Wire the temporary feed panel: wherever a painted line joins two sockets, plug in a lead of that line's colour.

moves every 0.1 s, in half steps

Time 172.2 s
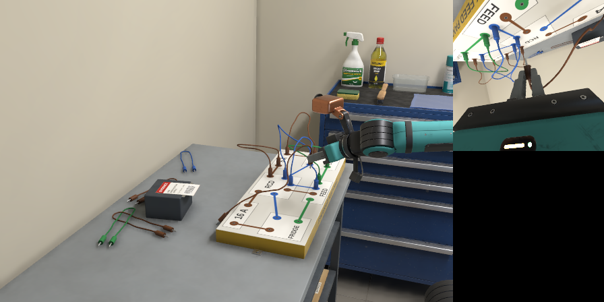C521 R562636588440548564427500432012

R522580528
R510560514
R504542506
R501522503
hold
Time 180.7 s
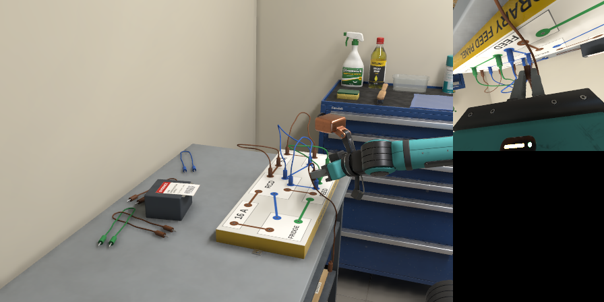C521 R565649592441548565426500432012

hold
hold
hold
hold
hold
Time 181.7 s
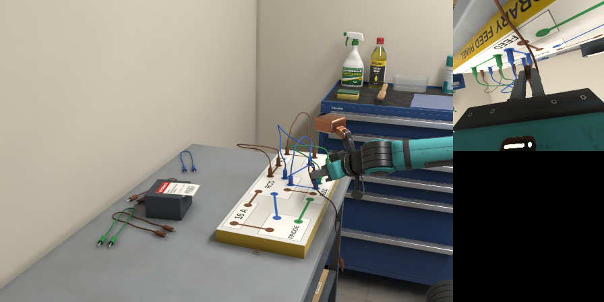C521 R565649592441548565426500432012

hold
hold
hold
hold
hold
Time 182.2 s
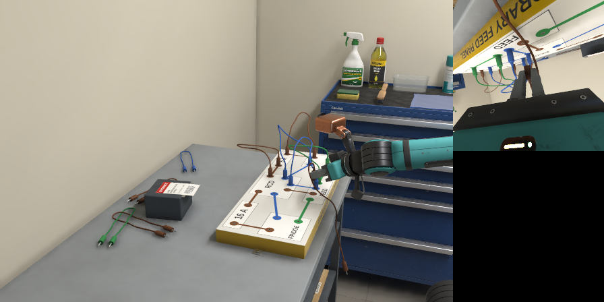C521 R565649592441548565426500432012

hold
hold
hold
hold
hold
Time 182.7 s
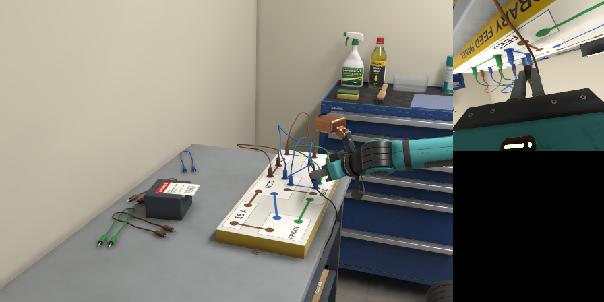C521 R565649592441548565426500432012

hold
hold
hold
hold
hold
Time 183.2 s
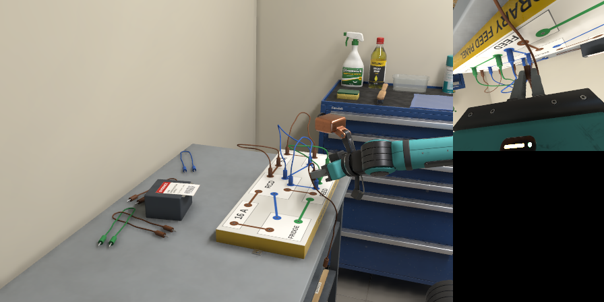C521 R565649592441548565426500432012

hold
hold
hold
hold
hold
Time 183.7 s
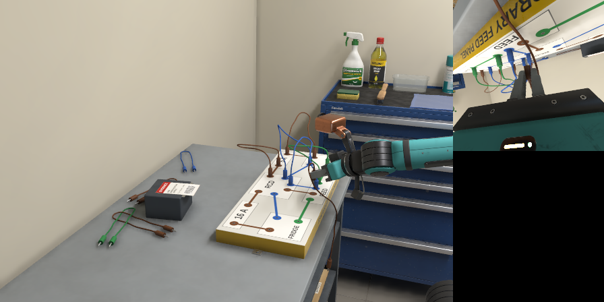C521 R565649592441548565426500432012

hold
hold
hold
hold
hold
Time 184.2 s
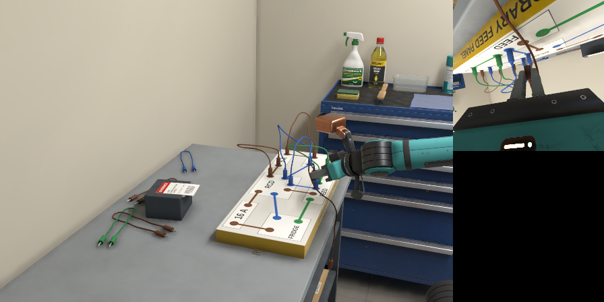C521 R565649592441548565426500432012

hold
hold
R501488498
R504472495
R513444487
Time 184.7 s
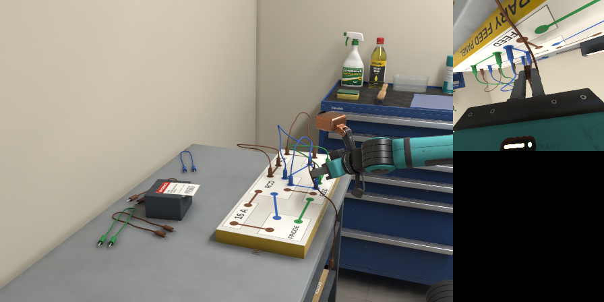C521 R565646591441548565426500433012

R525418476
R540392461
R553374446
R560364438
R560362438
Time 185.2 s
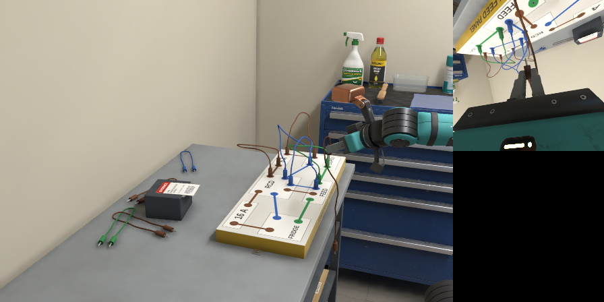C521 R575622582441548565426500433012

R553362448
R540362461
R525364475
R511362487
R504362495
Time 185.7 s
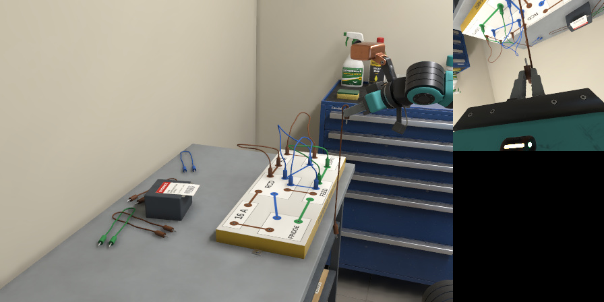C521 R582593575441549564426500432012

R501362498
R499372497500500500500
R493388496499500497500
R482416486494500494500
R467444472490500491500
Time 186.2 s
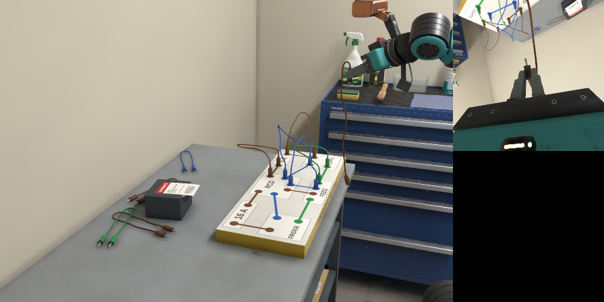C521 R581569573442551563426500432012

R449470456485502487500
R433488442480500483500
R423498433479500481500
R419500427477500480500
R417500425477500480500
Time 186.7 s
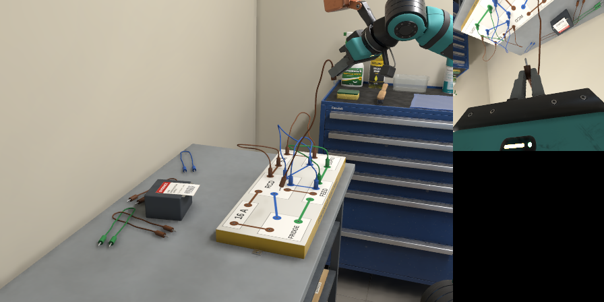C521 R568566561449565556426500433012

R418500423475500479500
R418500423477500480500
R419498425477500480500
R421498426479500481500
R426498430480498483500
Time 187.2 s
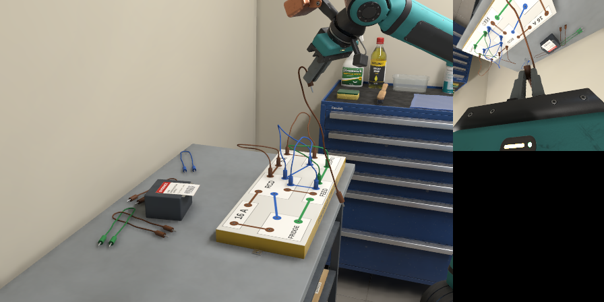C521 R549566543462582543426500433012

R438498440483498486500
R452498453487500489500
R471498472
R486498485
R496498494498500499500
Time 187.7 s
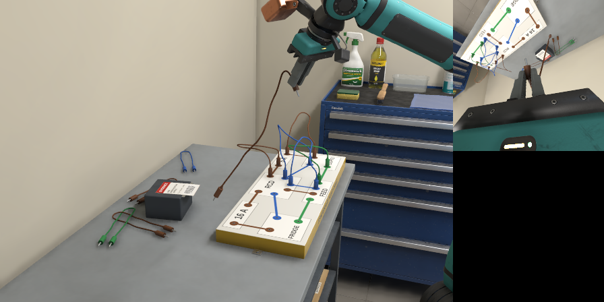C521 R540566535467587537426500433012

hold
R502498501
hold
hold
hold
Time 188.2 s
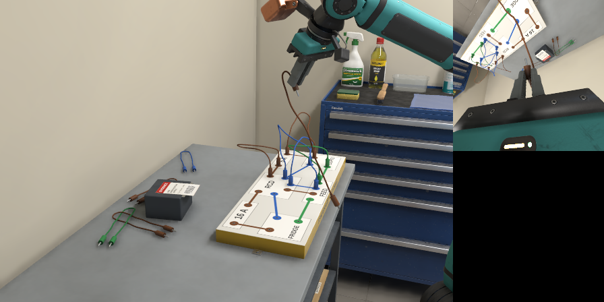C521 R540566535467587536426500433012

hold
R504498501
hold
hold
R504498499
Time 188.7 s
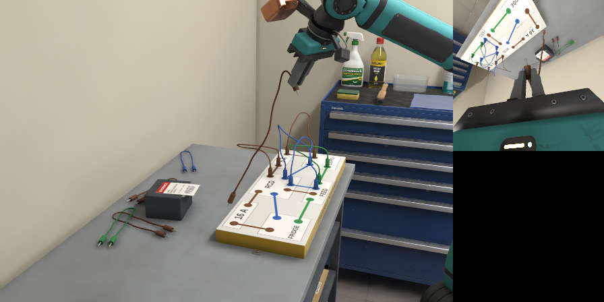C521 R540566535467587536426500433012

hold
hold
hold
hold
hold
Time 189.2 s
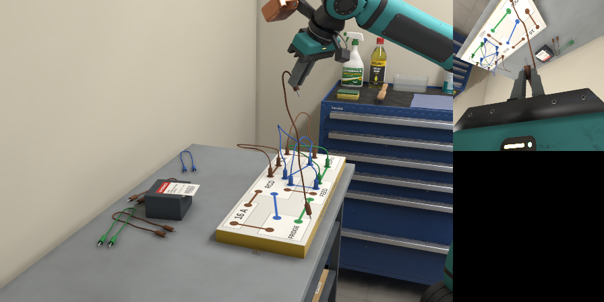C521 R540566535467587536426500433012

hold
hold
hold
hold
hold
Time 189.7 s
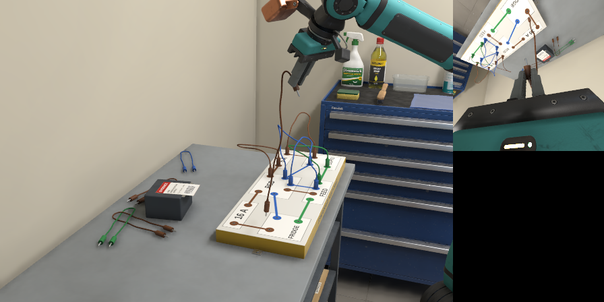C521 R540566535467587536426500433012

hold
hold
hold
hold
hold
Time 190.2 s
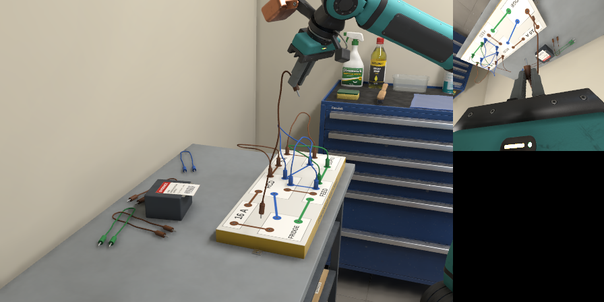C521 R540566535467587536426500433012

hold
hold
hold
hold
hold
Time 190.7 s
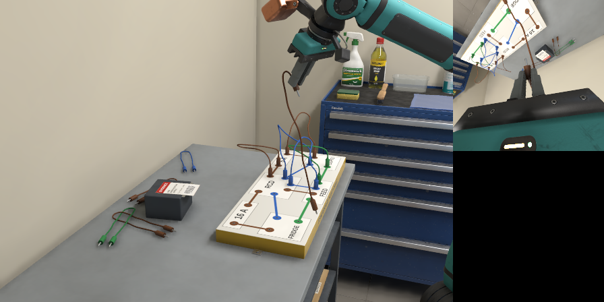C521 R540566535467587536426500433012

hold
hold
hold
hold
hold
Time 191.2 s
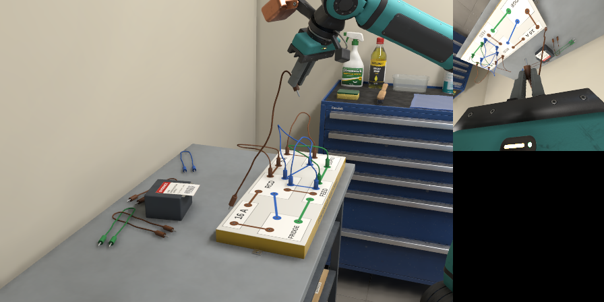C521 R540566535467587536426500433012

hold
hold
hold
hold
hold
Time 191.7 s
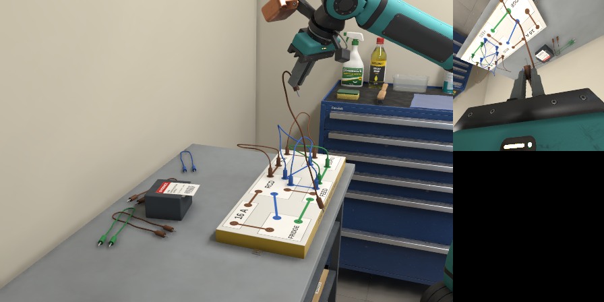C521 R540566535467587536426500433012

hold
hold
hold
hold
hold
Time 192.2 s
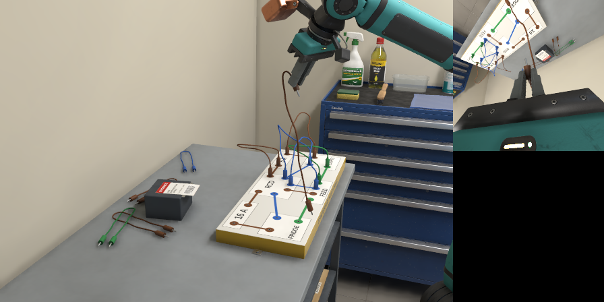C521 R540566535467587536426500433012

hold
hold
hold
hold
hold
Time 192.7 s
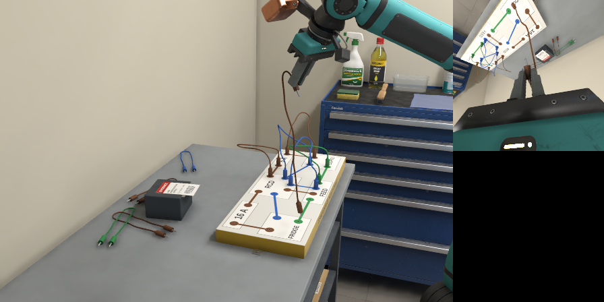C521 R540566535467587536426500433012

hold
hold
hold
hold
hold
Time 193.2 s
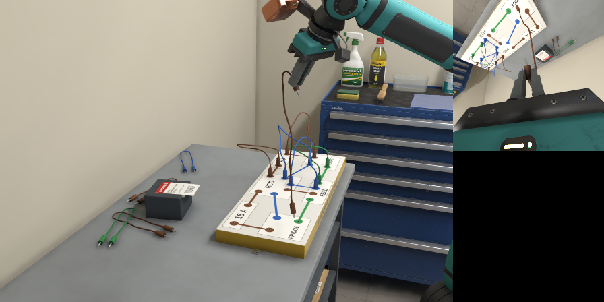C521 R540566535467587536426500433012

hold
hold
hold
hold
hold
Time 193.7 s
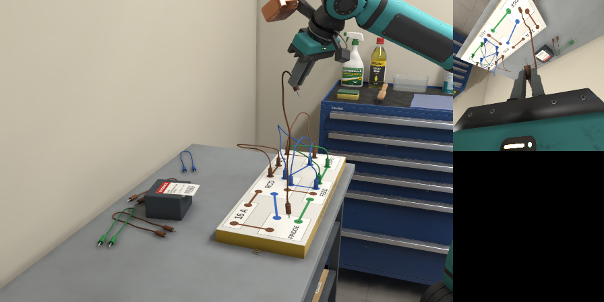C521 R540566535467587536426500433012

hold
hold
hold
hold
hold
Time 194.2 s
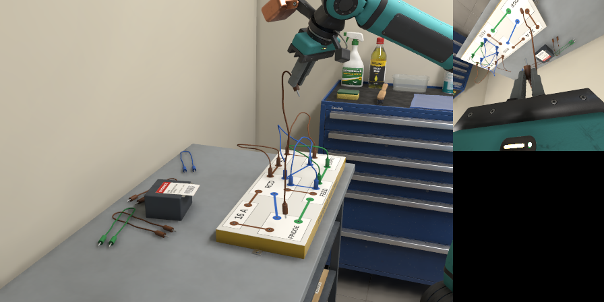C521 R540566535467587536426500433012

hold
hold
hold
hold
hold
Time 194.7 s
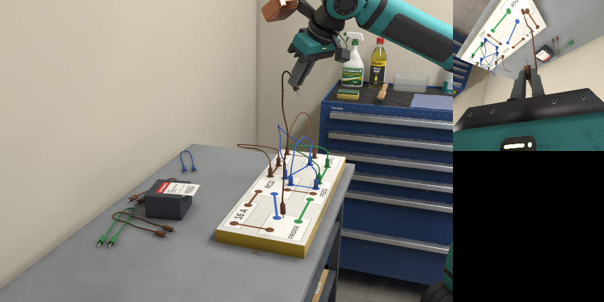C521 R540566535467587536426500433012

hold
hold
hold
hold
hold
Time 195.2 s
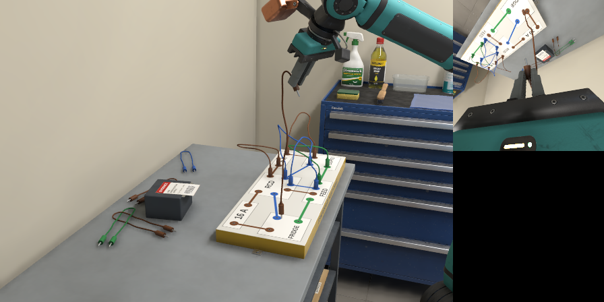C521 R540566535467587536426500433012

hold
hold
hold
hold
hold
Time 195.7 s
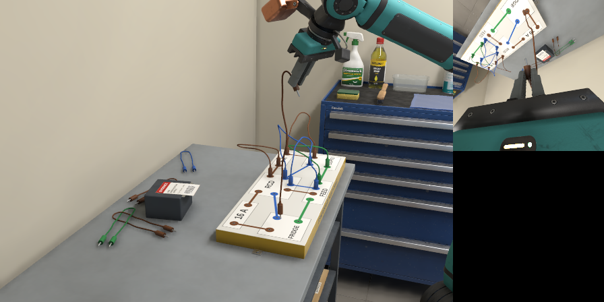C521 R540566535467587536426500433012

hold
hold
R501498503
R498498508
R492498512
R488498517
